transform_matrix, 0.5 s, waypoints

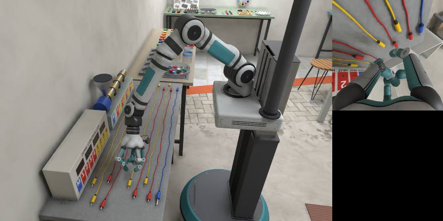R 519 387 78, -2 60 -80, -2 80 60, 39, tips 0 28 100, 20 -6 147, 16 22 108, -16 21 108, -20 -6 147. Base. Camera 290 1096 872, 9 -82 -56, -99 -11 0
matrix: -1.000 -0.017 -0.023 0.519 -0.027 0.800 0.599 0.387 0.008 0.600 -0.800 0.078; gripper: 0.039; thumb: 0.000 0.028 0.100; index: 0.020 -0.006 0.147; middle: 0.016 0.022 0.108; ring: -0.016 0.021 0.108; little: -0.020 -0.006 0.147
base: 0.000 0.000 0.000

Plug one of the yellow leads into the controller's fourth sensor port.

matrix: -1.000 -0.008 -0.009 0.523 -0.012 0.767 0.642 0.394 0.002 0.642 -0.767 0.060; gripper: 0.038; index: 0.019 -0.006 0.147; middle: 0.016 0.021 0.108; ring: -0.016 0.022 0.108; little: -0.019 -0.006 0.147
base: 0.000 -0.001 0.000
